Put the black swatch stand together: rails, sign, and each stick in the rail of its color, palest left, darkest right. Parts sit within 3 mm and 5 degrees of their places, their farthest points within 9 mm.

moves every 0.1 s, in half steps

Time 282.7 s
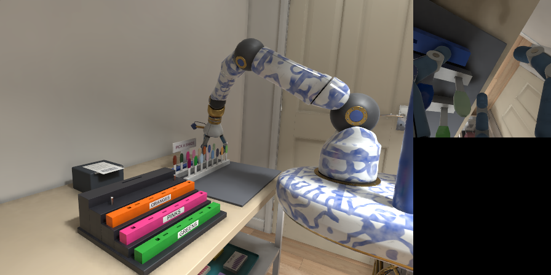C510 R509568537493595529557480580090t500447647i546527647m455526647e533471449

R508502514
R514502525
R519502533
R528502545t500504499
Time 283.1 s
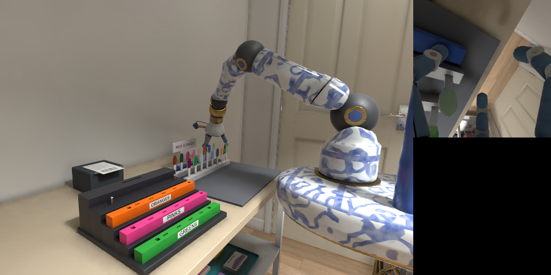C510 R512568541492596529557481580092t500443647i546527647m455526647e535472453

R533502554
R534502556t500506500e512522536
R531500554t500505500
R531500554t500505500
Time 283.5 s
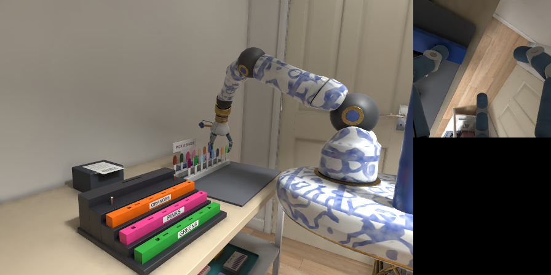C510 R519568552493596529557481580091t500445646i546527647m455526647e538476461

R534500556t500505500
R533500554t500504500
R531500554t500504500
R531500554t500502500
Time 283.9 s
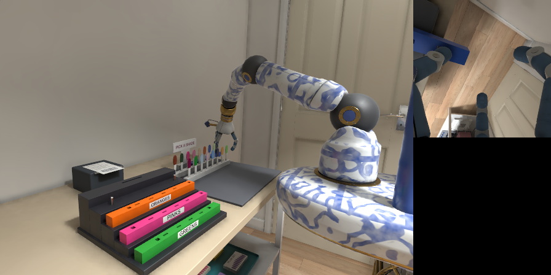C510 R526568563493596529557480580089t500448646i546527647m455526647e543481469

R532500552
R526498541t500500501
R518500530
R508500516
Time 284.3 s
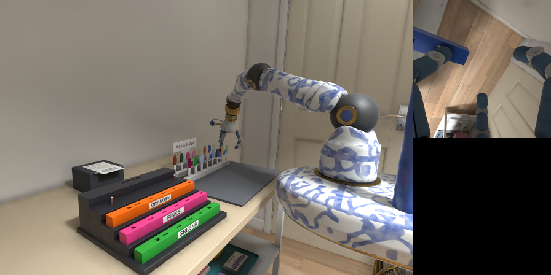C510 R532568572493596529557480580089t500448647i546527647m455526647e549486476

Rt500500499
hold
R500498500
hold
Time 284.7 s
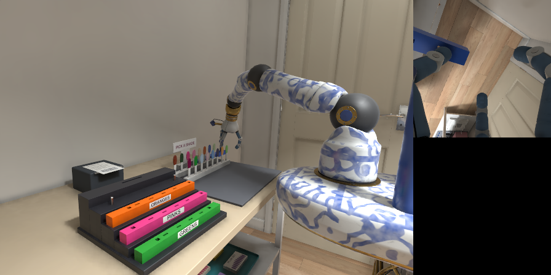C510 R532568572493595529557480580089t500448646i546527647m455526647e549486477

hold
R500486500t500506501i495497500m505497500
R499472498500504500500t500512501i490494500m509495500
R494460489495520504500t500512500i490494500m510494500
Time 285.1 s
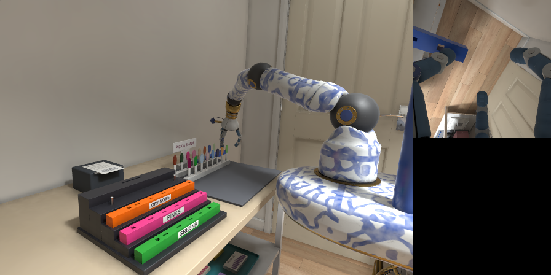C510 R532565572493596529559480578075t500456647i540523647m460523647e549485476

R488458479490538508500t500512500i490494500m510494500
R483464472485552512500t500512500i490494500m511494500
R482476470483558511500t500505500i490494500m510494500
R482484468483562511500t500505500i496498500m505497500
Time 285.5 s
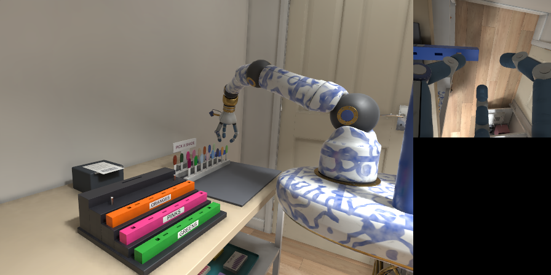C510 R528558566495598522585493551050t500467647i529516647m472516647e548483474

R481488467482564509500t500503500i496498500m504498500
R484490468484564508500t500508498i493496498m507496497
R482494468485562506500t500501500i498499500m502499500
R481496467484562504500e488514496
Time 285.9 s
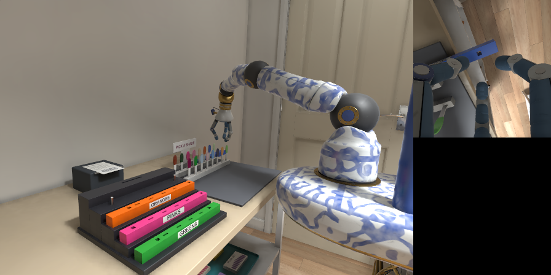C510 R524556559497599513600502508040t500472646i525514646m476514646e545484473

R482498468484564504500e489518498
R484502468484564502500t500499500m499501500
R482506468485562501500
R483516472487556501500
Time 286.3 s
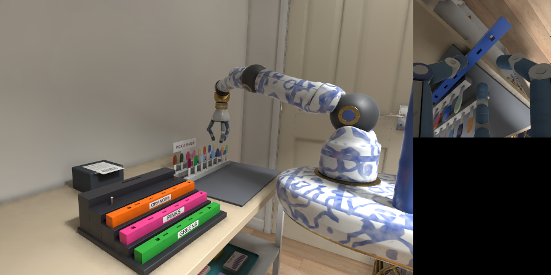C510 R520557552499600504593502462044t500470646i526515647m475515646e543487472

R487528477491546499500
R493534488495528498500
R498532494
R502520499498502501500
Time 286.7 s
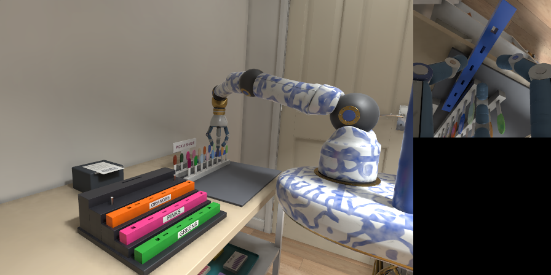C510 R519564550501600500585500447044t500470646i526515647m474515646e542491472

hold
hold
hold
R500508500
R499518498
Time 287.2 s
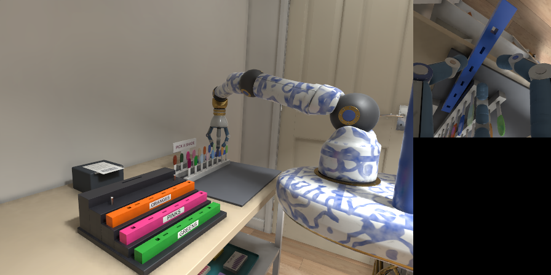C510 R519564550500600500585500447044t500470646i526515647m474515646e542491473

R499532498500498500500
R499540498
R502536499
R502524499
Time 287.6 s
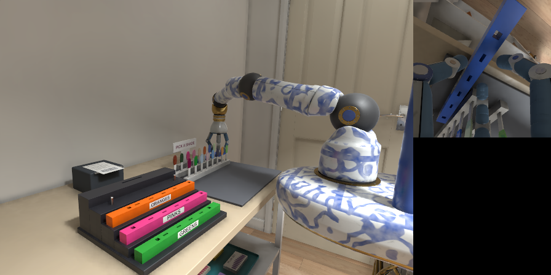C510 R519572550500600500585500448044t500470646i526515647m474515646e541494473

R500512500
hold
hold
hold
Rt500508503i493496502m507496502
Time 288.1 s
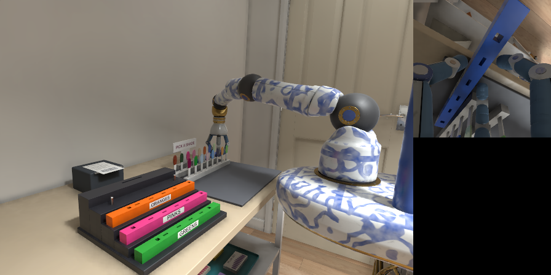C510 R519573550500600500585500448044t500470646i526515647m474515646e541495473

Rt500509503
Rt500511502i492495501m508495501
Rt500514498i491495498m509495498
Rt500517496i488492496m510494497
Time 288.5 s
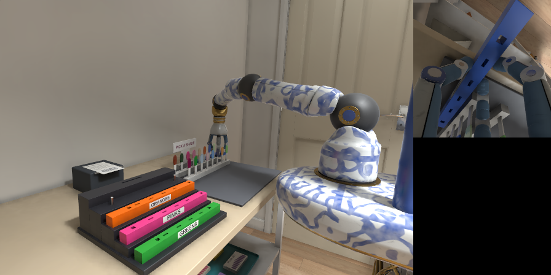C510 R519573550500600500585500448028t500479650i519513649m482513648e541495473

Rt500518494i490492496m511492496
Rt500516495i493491497m508490497
Ri496490498m505490498
Ri497490498m503490498
Ri498490498m502490497
hold
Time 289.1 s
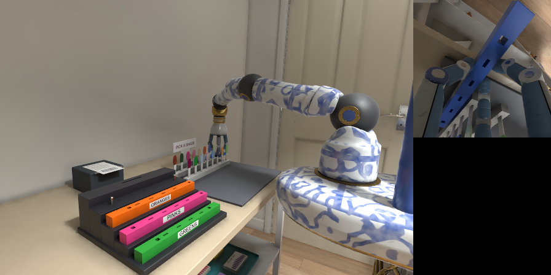C510 R519573550500600500585500448025t500481651i517514649m484513649e541495473

hold
R500488500
R500468500
R500438500
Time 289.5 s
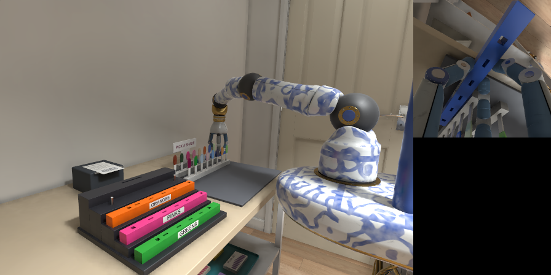C510 R519570550500600500585500447025t500481651i517514649m484513649e541493473

R500414500
R502404499
R500404496500498500500e509466495
R493418477500488500500
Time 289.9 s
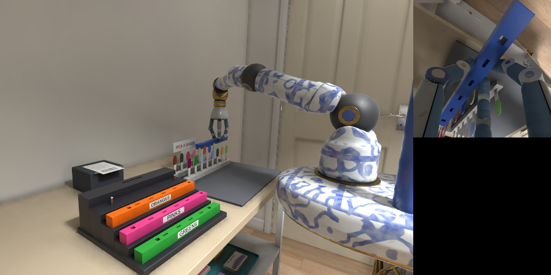C510 R519552549500600500585500448025t500480651i517514649m484513649e543485472

R482434453500474500500
R474452424500460500500
R468466403500448500500
R463478392502442499500
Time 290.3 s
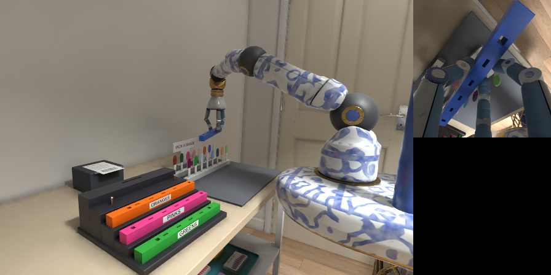C510 R513541535499600501596501472025t500480651i517514649m484513649e538472457

R463484390501440497500
R463488392499440498500e489454410
R463492392499442498500e498458415
R463496392499442498500e506458421
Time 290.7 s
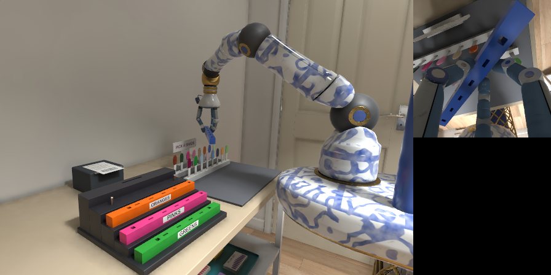C510 R505538513499600502599500515025t500480651i517514649m484513649e535461437

R463496392500442500500
R461496393500442500500
R463498392501442497500
R463500392501442497500
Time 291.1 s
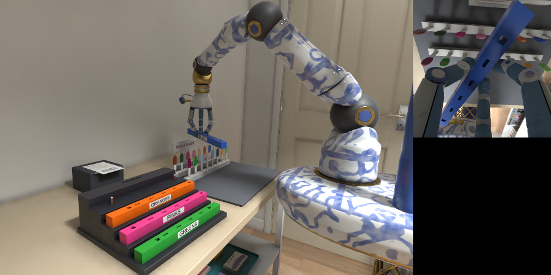C510 R496538491499600502583499555025t500480651i517513649m484513649e538452422

R463500392499442498500
R464500394499442498500
R464500394500442500500
R463502392502442499500e515490454
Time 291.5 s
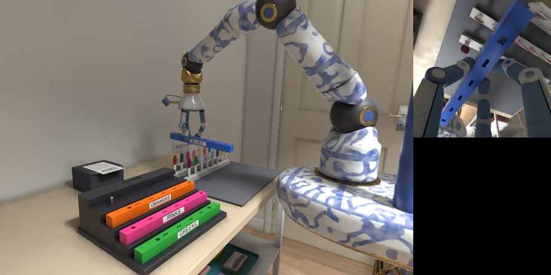C510 R487538468499600503552498585025t500480651i517513649m484513649e542448412

R465502391501442497500
R463502392501442497500
R462502395500442500500
R464504394500442500500
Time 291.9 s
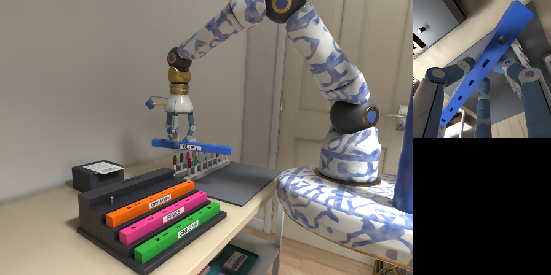C510 R478539446499600504512496599025t500480651i517513649m484513649e544447404

R463506392501442497500
R464506394501442497500
R464506394501442497500
R466508393499442498500
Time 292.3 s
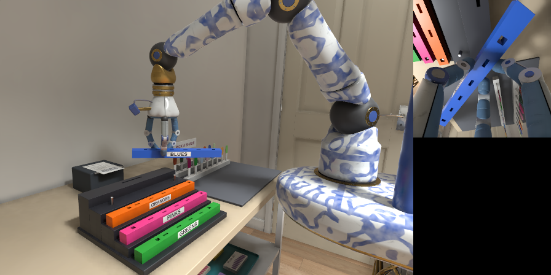C510 R470540424499600505469495595025t500480651i517514649m484513649e543448397

R465510391501442497500e485524465
R463512392502442499500e482528464
R465514396502444499500e479532467
R469520407499450498500
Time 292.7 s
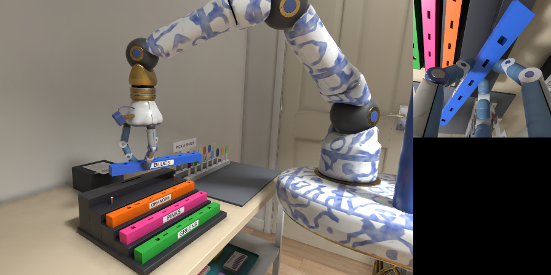C510 R461543401499600506433495574025t500480651i517513649m484513649e539454390

R474524424499458498500
R485526454500474500500
R495522481501488502500
R499514496
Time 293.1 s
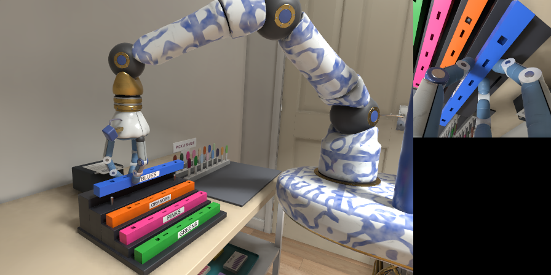C510 R457549390498600506419495558025t500480651i517513649m484513649e535460387

R500504500
hold
hold
hold
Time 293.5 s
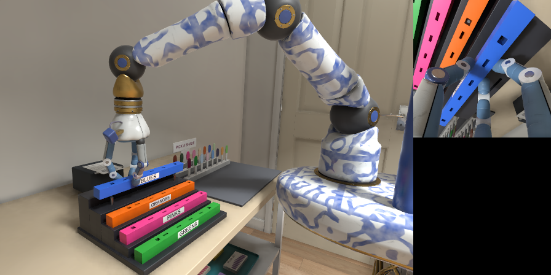C510 R457549390498600505418495558025t500480651i517513649m484513649e535460387

R500498500499500498500
R497500503497500497500
R497502508494500496500
R498506507
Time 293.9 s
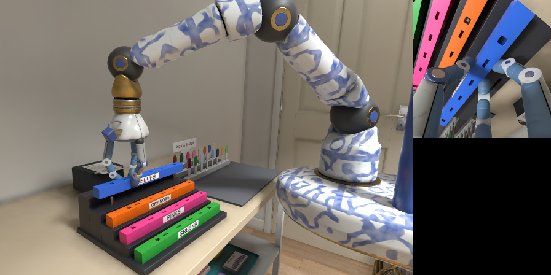C510 R457550391500600503418498558025t500480651i517513649m484513649e534461389

R499508503
R500510500
R500510500
R500510500
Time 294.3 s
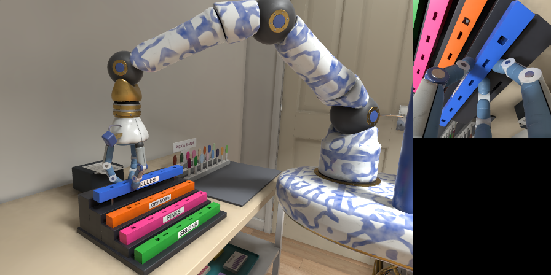C510 R456552391500600502418499558025t500480651i517514649m484513649e533462389

R500510500
R500508500
R500508500
hold
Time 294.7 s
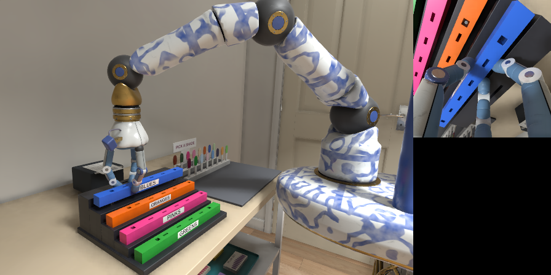C510 R456554391500600502418499558025t500480651i517514649m484513648e533462389

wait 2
R501500502t500512496i497495498m503494498
Rt500504499i499498500m501498500
Rt500499500i501500500m499500500
R500498500t500499500i502500500m498500500
R500488500t500499500i502501500m498501500
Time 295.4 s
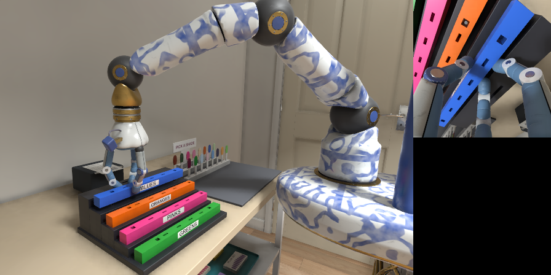C510 R456554391500600503418499558028t500478651i517514649m483514649e533462389

R502478499t500498499i503501500m497501500
R505474502t500495498i505502499m495502499
R510478505t500492496i508502498m492502498
R522488509499502498500t500491496i510503498m490503498
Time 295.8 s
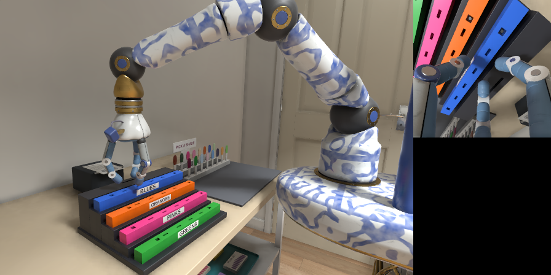C510 R458549392500600502418499558040t500472649i523516648m477515647e535460389

R531496509t500495498i506501499m493501499
R526510507t500499499i502499500m498500500
R514520503i499498500m501499500
R504524500
